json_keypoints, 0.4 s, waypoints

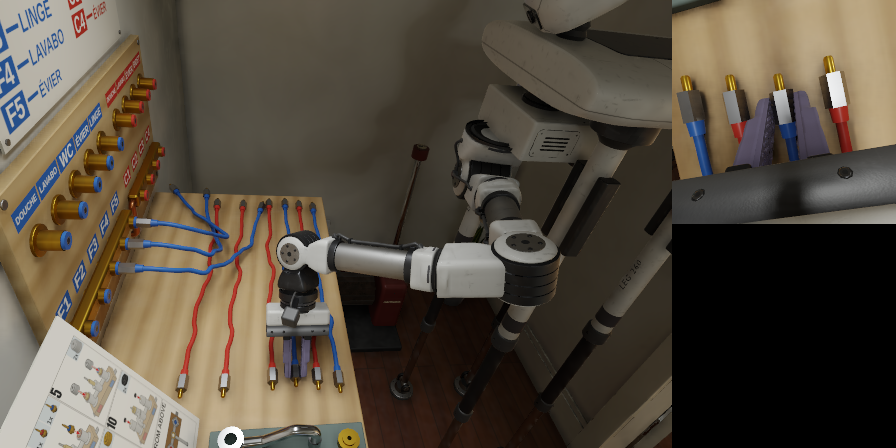R 655 290 15, 1 48 -88, 100 -2 0, 18. Camera 737 754 709, -19 -78 -60, -98 15 12
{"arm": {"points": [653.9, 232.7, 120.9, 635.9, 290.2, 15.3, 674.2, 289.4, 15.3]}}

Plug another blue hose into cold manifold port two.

{"arm": {"points": [666.5, 217.2, 181.2, 669.0, 275.1, 75.7, 688.7, 270.6, 75.6]}}
